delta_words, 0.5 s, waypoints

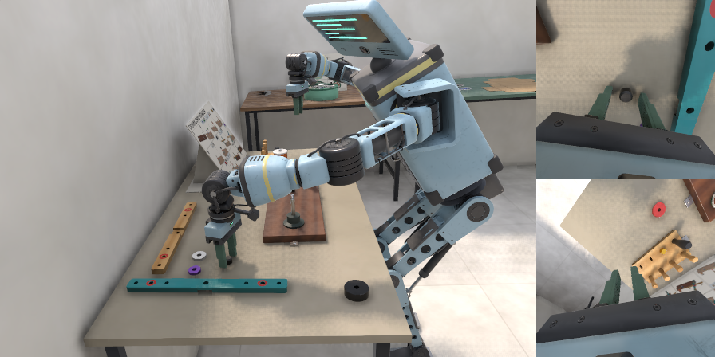R 104 406 1713, 0 100 -1, -55 -1 -84, 20. L -152 601 911, 0 100 0, -39 0 -92, 46. Base. Camera 617, -3 38 92, 100 7 0

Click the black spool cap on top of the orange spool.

R right 0 L right 0 close 46
